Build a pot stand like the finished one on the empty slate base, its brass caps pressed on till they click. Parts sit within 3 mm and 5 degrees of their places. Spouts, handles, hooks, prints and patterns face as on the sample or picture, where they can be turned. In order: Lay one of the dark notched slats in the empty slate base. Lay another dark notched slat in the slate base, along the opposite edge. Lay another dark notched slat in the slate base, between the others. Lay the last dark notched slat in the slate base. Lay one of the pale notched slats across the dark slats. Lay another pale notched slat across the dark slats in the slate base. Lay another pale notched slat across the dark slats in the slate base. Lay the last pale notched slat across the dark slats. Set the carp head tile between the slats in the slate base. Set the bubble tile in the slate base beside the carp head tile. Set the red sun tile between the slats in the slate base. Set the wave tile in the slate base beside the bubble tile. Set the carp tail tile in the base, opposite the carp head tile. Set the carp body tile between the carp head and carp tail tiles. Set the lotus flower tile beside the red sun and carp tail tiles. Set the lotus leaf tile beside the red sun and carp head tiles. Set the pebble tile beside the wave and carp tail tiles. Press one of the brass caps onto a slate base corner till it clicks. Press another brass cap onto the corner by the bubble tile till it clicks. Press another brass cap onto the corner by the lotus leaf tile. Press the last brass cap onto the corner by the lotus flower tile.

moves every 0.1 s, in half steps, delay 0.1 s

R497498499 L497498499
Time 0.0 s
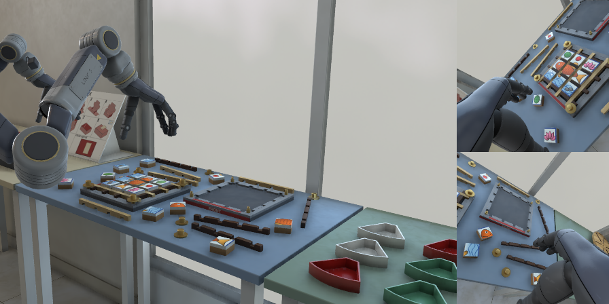C514 R452559529500600500579500561096t515488623i521606624m504606625r487607622l472604602e418557454 L370564607500600500421500439096t515512623i521394624m504394625r487393622l472396602e286556610

R497492499 L497494499
R499480498e501480502 L499480498e503480501
R499464498e500464500 L499464498e502464499
R497458499e498458501 L497456499e500458500
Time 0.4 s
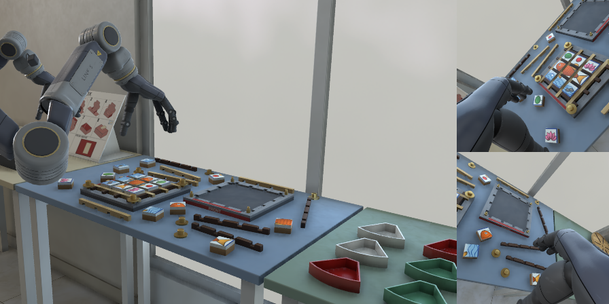C514 R452554530500600500579500561096t515488623i521606624m504606625r487607622l472604602e418552454 L370559607500600500421500439096t515512623i521394624m504394625r487393622l472396602e286552610

R497464497e498464501 L497462497e499462498
R497476499e498474501 L499476498e499474498
hold
hold
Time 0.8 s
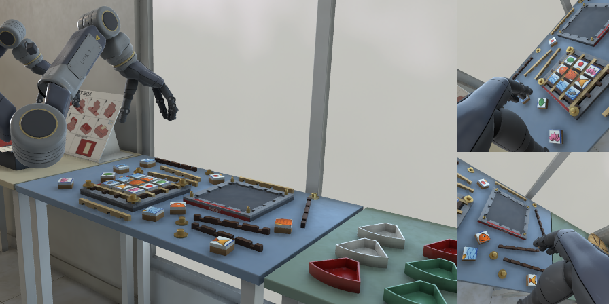C514 R451549529500600500579500561096t515488623i521606624m504606625r487607622l472604602e418547454 L370554607500600500421500439096t515512623i521394624m504394625r487393622l472396602e286546610

R499498498 L497498499
hold
hold
B501499500
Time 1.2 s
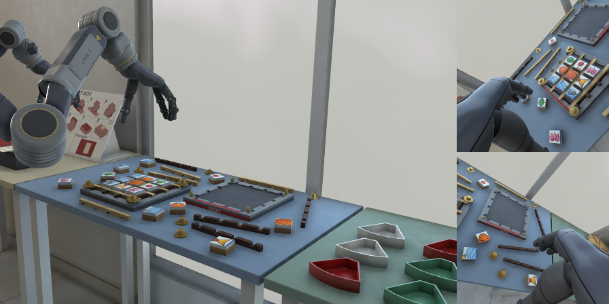C514 R452549529500600500579500561096t515488623i521606624m504606625r487607622l472604602e418547454 L370554607500600500421500439096t515512623i521394624m504394625r487393622l472396602e286546610

B505497502
B511493505
B518489507
B524485509
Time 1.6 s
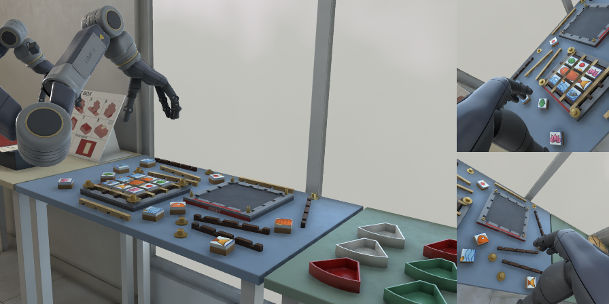C514 R456548532500600500578500562096t515488623i521606624m504606625r487607622l472604602e424547456 L372554608500600500422500438096t515512623i521394624m504394625r487393622l472396602e290546610

B530482512
B536478514
B541475516
B545473517
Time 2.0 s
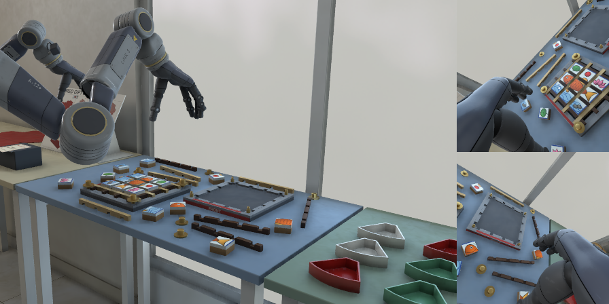C514 R470549539500600500576500565096t515488623i521606624m504606625r487607622l472604602e437547461 L384554612500600500424500435096t515512623i521394624m504394625r487393622l472396602e299546611

B548471519
B551469520
B554468521
B556467521
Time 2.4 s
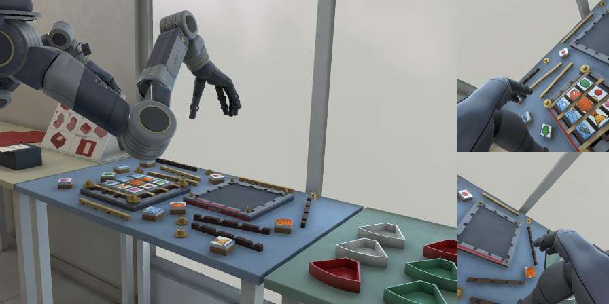C514 R496549554500600500572500570096t515488623i521606624m504606625r487607622l472604602e471547475 L405554621500600500428500430096t515512623i521394624m504394625r487393622l472396602e322546614

B556466522
B556466522
B556467522
B554468521
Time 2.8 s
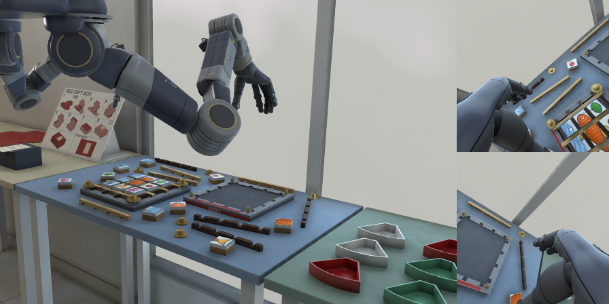C514 R517549568500600500567500574096t515488623i521606624m504606625r487607622l472604602e493547486 L423554630500600500433500426096t515512623i521394624m504394625r487393622l472396602e338546617

B551469520
B548471519
B545473518
B541476516
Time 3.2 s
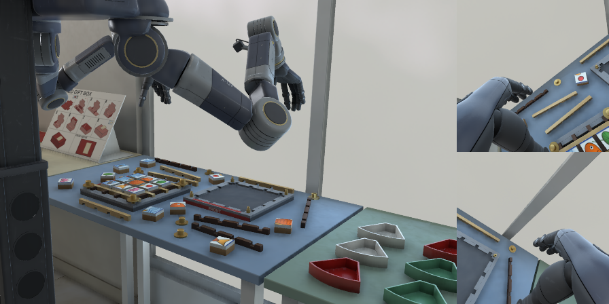C514 R541549587500600500562501578096t515488623i521606624m504606625r487607622l472604602e526547505 L442554642500600500438500422096t515512623i521394624m504394625r487393622l472396602e360546624

B536479514
B530482511
B524485509
B518489507
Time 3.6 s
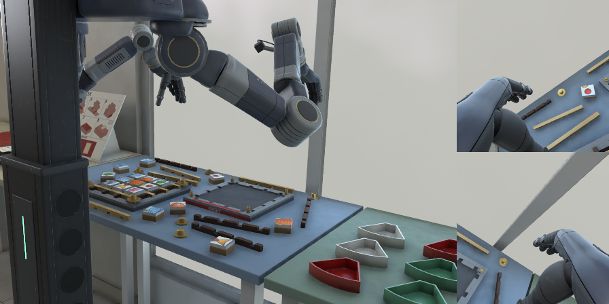C514 R553549598500600500559501581096t515488623i521606624m504606625r487607622l472604602e541547516 L453554649500600500441500419096t515512623i521394624m504394625r487393622l472396602e371546628

B511493505
B505497502
hold
hold
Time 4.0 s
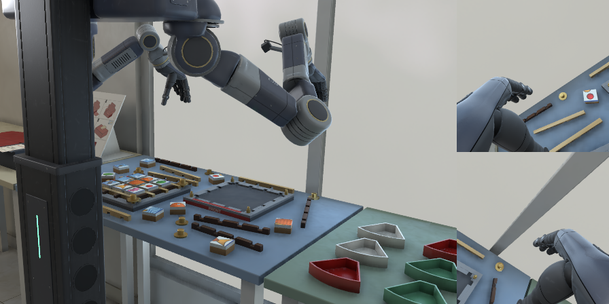C514 R556549600500600500558501581096t515488623i521606624m504606625r487607622l472604602e545547518 L455554650500600500442500419096t515512623i521394624m504394625r487393622l472396602e374546629

hold
hold
hold
hold
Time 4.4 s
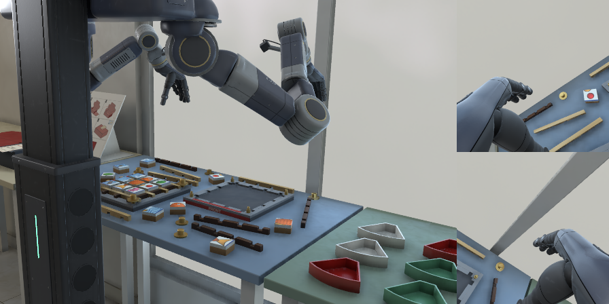C514 R555549600500600500558500581096t515488623i521606624m504606625r487607622l472604602e544547518 L454554650500600500442500419096t515512623i521394624m504394625r487393622l472396602e374546629

hold
hold
hold
Li501500500r500505501
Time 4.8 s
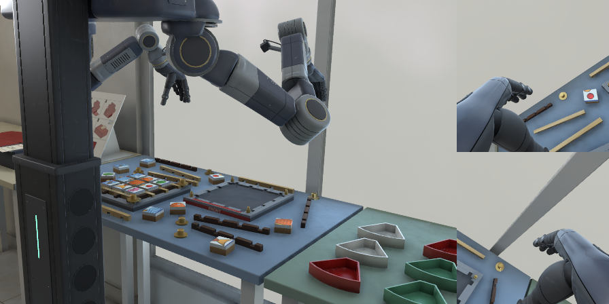C514 R555549600500600500558500581096t515488623i521606624m504606625r487607622l472604602e544547518 L454554650500600500442500419096t515512623i521394624m504394625r487393622l472396602e374546629

Lm501500500r500528499l501515506
Li502500500m502500500r501560478l505546502
Lr502558452l507563477
Lr504532448l506546454
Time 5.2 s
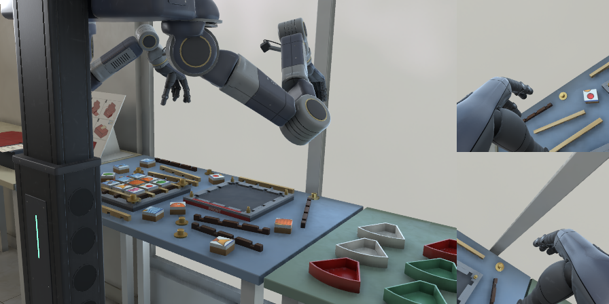C514 R555549600500600500558500581096t515488623i521606624m504606625r487607622l472604602e544547518 L454554650500600500442500419096t515512623i523395624m505394625r486443610l474430608e374546629

Lr502507468l503516460
Ll501501482
Lr500500498l500498495
R501502497 L498502501t500494501i500510501m500507500r500500499l501500496
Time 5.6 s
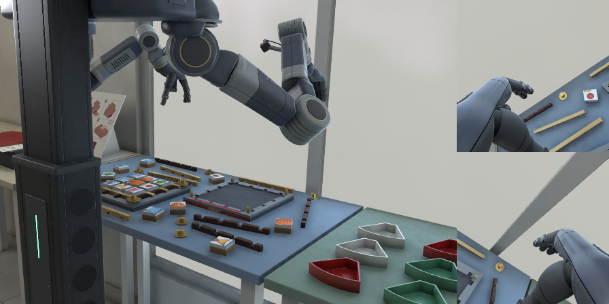C514 R555549600500600500558500581096t515488623i521606624m504606625r487607622l472604602e544547518 L454554650500600500442500419096t515512623i523394624m506394625r490460567l479461563e374546629

R506510498 L498506505t500488501i500515501m500512500
R512520497 L496512512t500487501i501513500m500512500
R520530496 L495520521t500487500i501511500m500512500
R528546495 L494528528t500488500i500512500m500512500
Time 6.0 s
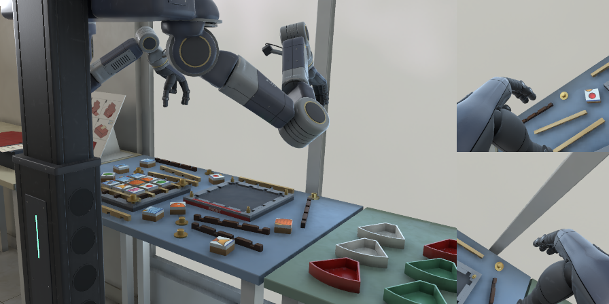C514 R558553600500600500558500581096t515488623i521606624m504606625r487607622l472604602e543549516 L454557654500600500442500419073t515498624i524411625m506408625r490460566l479461560e372548628

R539564495 L493536537t500487500i500512500m500512500
R549576494 L492546546t500488500i500512500m500512500
R553582492e479530474 L492554555502502499500t500489500i500512500m500512500
R550582491e482526477 L491558559t500490500i500512500m500512500
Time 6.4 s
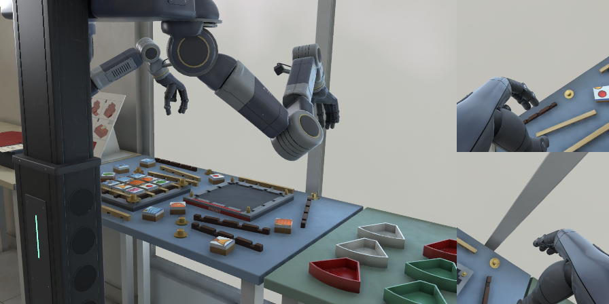C514 R567567599499600500558501581096t515488623i521606624m504606625r487607622l472604602e540555512 L453565662500600499441499419046t515484624i524425625m506422625r490460566l479461560e371551625

R545572493e483520485 L490560562t500491500i500505500m500512500
R535556495e488514492 L490560562t500490500i500505500m500505500
R522536496 L488560563t500497500m500505500
R511520496 L490560562t500496500
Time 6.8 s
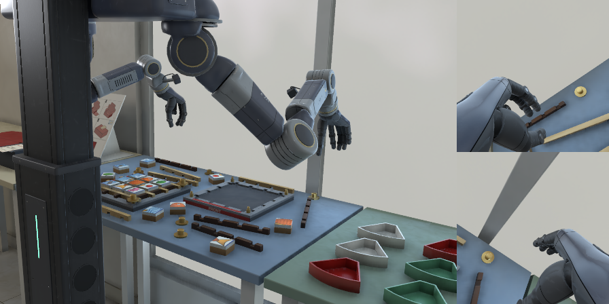C514 R577583598499600500558501581096t515488623i521606624m504606625r487607622l472604602e536560508 L450581679500600500441500419023t515472625i524435626m506434625r490460566l479461560e370555621

L490560562502502499500t500496499i500503499m500504499r500500499e510498505
L490560562t500499500i500501500m500501500r499500500e512496508
L490560562t500499500e520498512
R499498498 L491560559e524498512
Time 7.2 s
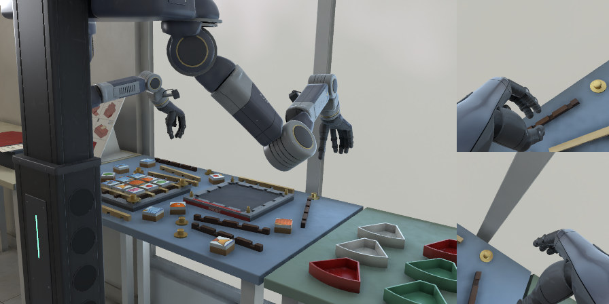C514 R577584598500600500558500581096t515488623i521606624m504606625r487607622l472604602e536560508 L449593691500600500440500420018t515470624i524437625m506437625r490460566l479461560e372555622

L491558553e527496513
L494554545502502499500
L495548536
L497540525
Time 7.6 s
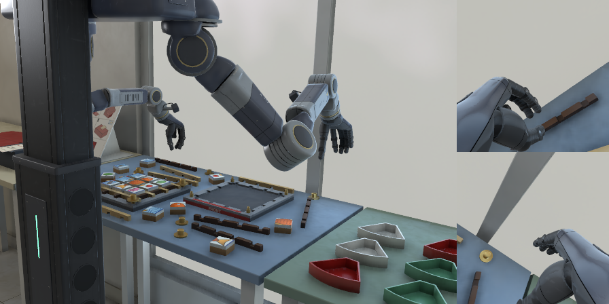C514 R577584598500600500558500581096t515488623i521606624m504606625r487607622l472604602e536560508 L447607703500600500439500421018t515470624i524437625m506436625r490460566l479461560e377555624

L498530512
L499518503
hold
hold
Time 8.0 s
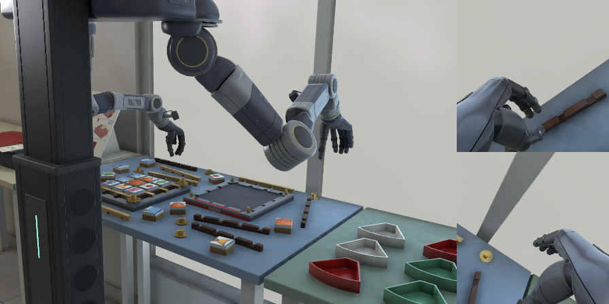C514 R577584598500600500558500581096t515488623i521606624m504606625r487607622l472604602e536560508 L447613706500600500439500421018t515470624i524437625m506436625r490460566l479461560e381555625

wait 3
R499498496 L499498496
hold
L499498496
hold
hold
L499506496
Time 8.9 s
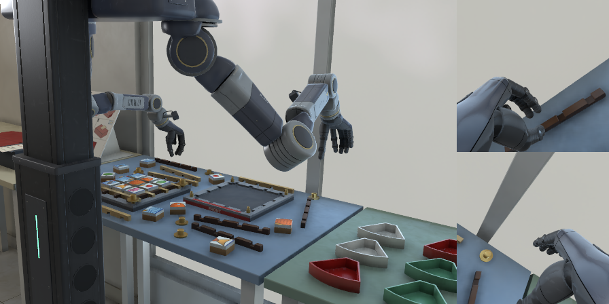C514 R577584597500600500558500581096t515488623i521606624m504606625r487607622l472604602e536560508 L447613705500600500439500421018t515470624i524437625m506436625r490460566l479461560e381555625

L500514496498500501500
L500520496
L499524498
L499526498
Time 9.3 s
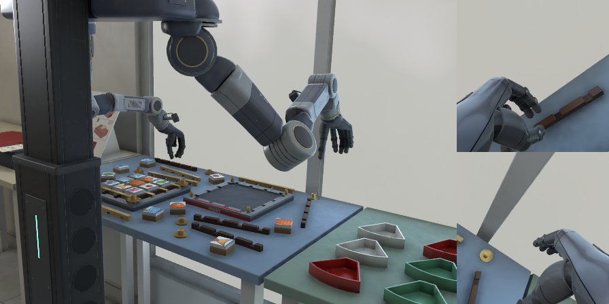C514 R577584597500600500558500581096t515488623i521606624m504606625r487607622l472604602e536560508 L447616705499600499439499421018t515470624i524437625m506436625r490460566l479461560e382556625

L499524498
L499518498
L499510496
L499504498
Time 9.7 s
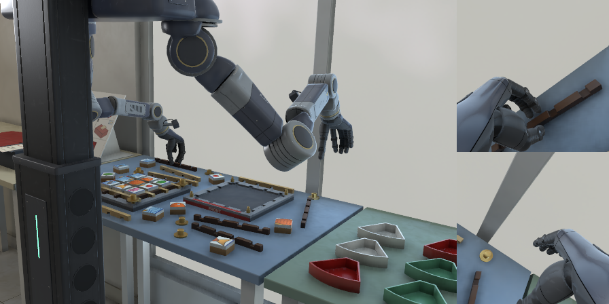C514 R577584598500600500558500581096t515488623i521606624m504606625r487607622l472604602e536560508 L447622705499600499439499421018t515470624i524437625m506436625r490460566l479461560e384557624

hold
hold
hold
Lt500495500i500505500m500505500
hold
